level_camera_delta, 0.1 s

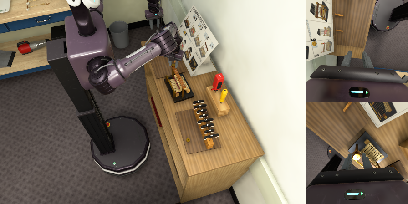R 85 1074 989, 0 100 -1, 92 0 -39, 30. L -31 969 1240, 0 100 0, -95 0 -32, 33. Base. Camera 1229, -4 83 55, 100 4 0

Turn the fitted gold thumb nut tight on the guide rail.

R500500500501446500500 L500500500500500500500 B500500500
